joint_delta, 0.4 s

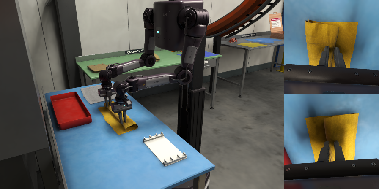R joints 3 2 -3 84 -35 -86 128, 451 -178 42, 0 0 -100, -100 1 0, 12. L joints 6 -4 -23 79 19 -86 93, 452 77 41, -1 0 -100, 100 -1 -1, 12. Torso joints 890. Base. Camera 857 1140 677, -42 -82 -39, -89 46 -3

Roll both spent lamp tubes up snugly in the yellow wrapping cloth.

R448483519582489467494500 L461530468580520470508496 B500500500
